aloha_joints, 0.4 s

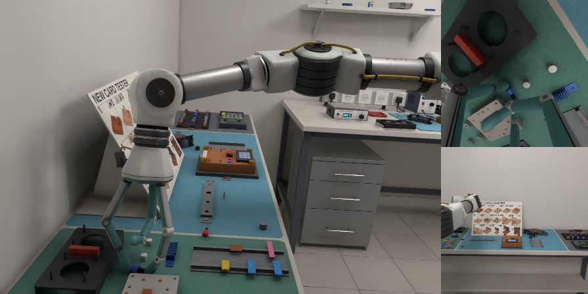R joints 97 0 -108 39 -62 71 3, 698 138 11, 0 26 -97, -86 -49 -13, 41, tips 0 -19 200, -36 -21 140, -18 11 201. Torso joints 293. Base. Camera 486 633 398, 16 -94 -31, -98 -19 6
[1.684, 0.007, -1.894, 0.673, -1.075, 1.247, 0.044, 0.24, 0.000, -0.019, 0.200, -0.036, -0.021, 0.140, -0.018, 0.011, 0.201, 0.293, 0.000, 0.000, 0.000]

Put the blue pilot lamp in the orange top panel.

[1.691, 0.010, -1.892, 0.677, -1.075, 1.252, 0.046, 0.15, 0.000, -0.014, 0.199, -0.036, -0.021, 0.140, -0.014, 0.006, 0.200, 0.293, 0.000, 0.000, 0.000]
